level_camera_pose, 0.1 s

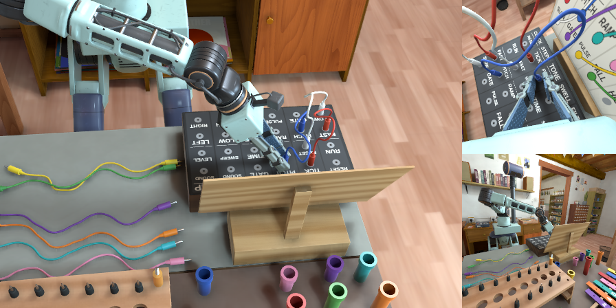R 143 842 715, 56 82 -3, -5 0 -100, 20. Base. Camera 933, 4 76 65, 100 -5 0
R536711429556582497495500400020 B500500500

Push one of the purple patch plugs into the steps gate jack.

R535709429556583497495500400020
